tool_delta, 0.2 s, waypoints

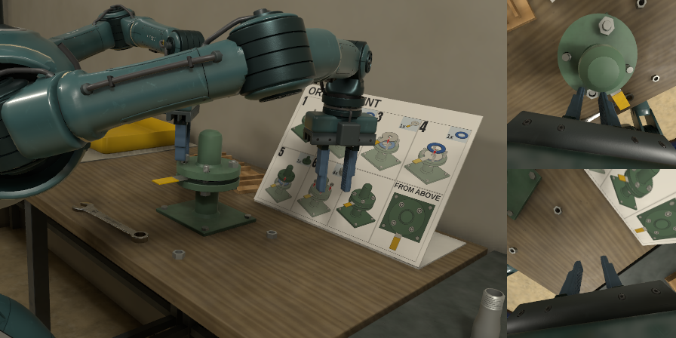R 157 267 870, 1 100 0, 97 -1 22, 34. L -123 278 1046, 0 100 -1, -6 -1 -100, 27. Base. Camera 412, 2 28 96, 100 -8 0

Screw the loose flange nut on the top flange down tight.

R500500499 L501503500500500441500 B500500500
